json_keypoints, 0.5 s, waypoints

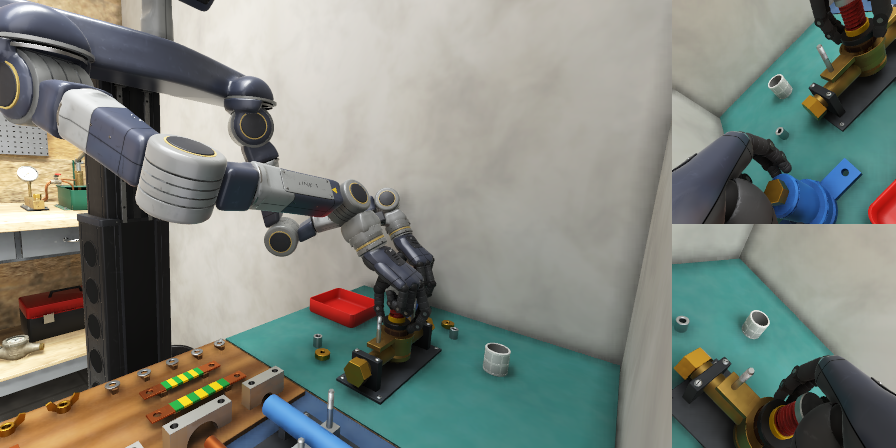R 543 141 81, 0 0 -100, 100 6 0, 43, tips 15 15 124, 24 72 125, 6 73 125, -10 41 65, -21 39 59. L 482 370 58, 0 0 -100, -94 33 0, 53, tips 15 -13 124, 23 -80 126, 7 -81 126, -10 -41 62, -21 -39 57. Base. Camera 757 -442 353, -52 84 -16, 84 53 5
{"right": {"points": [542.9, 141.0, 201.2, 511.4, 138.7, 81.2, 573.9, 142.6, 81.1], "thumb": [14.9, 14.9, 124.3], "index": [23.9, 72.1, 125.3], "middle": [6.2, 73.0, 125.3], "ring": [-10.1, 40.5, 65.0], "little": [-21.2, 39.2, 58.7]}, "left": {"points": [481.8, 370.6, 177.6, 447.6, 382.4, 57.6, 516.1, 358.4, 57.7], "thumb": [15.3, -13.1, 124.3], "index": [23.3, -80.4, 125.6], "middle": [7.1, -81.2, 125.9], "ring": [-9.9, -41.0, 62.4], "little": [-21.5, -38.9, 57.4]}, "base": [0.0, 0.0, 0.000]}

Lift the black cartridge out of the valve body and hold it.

{"right": {"points": [542.5, 140.7, 225.8, 518.9, 138.9, 105.9, 565.8, 141.8, 105.8], "thumb": [16.8, 37.2, 120.4], "index": [22.9, 61.6, 123.4], "middle": [6.2, 62.5, 122.3], "ring": [-10.0, 40.4, 59.6], "little": [-20.7, 39.3, 54.1]}, "left": {"points": [482.2, 370.4, 204.5, 447.8, 382.3, 84.5, 516.7, 358.2, 84.6], "thumb": [15.3, -13.0, 124.3], "index": [23.3, -80.0, 125.6], "middle": [6.1, -81.1, 124.9], "ring": [-9.9, -41.1, 65.2], "little": [-21.0, -39.1, 59.1]}, "base": [-0.1, 0.0, 0.000]}
